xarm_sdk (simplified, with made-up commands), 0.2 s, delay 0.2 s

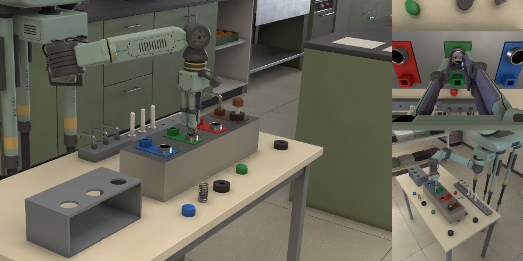R 734 -16 177, 0 0 -100, 0 -100 0, 24. Base. Camera 1713 -1509 753, -51 80 -32, 83 56 5
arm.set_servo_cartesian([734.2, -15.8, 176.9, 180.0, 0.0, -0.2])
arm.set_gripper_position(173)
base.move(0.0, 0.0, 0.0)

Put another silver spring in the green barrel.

arm.set_servo_cartesian([733.9, -15.6, 153.5, 179.9, 0.0, -0.1])
arm.set_gripper_position(259)
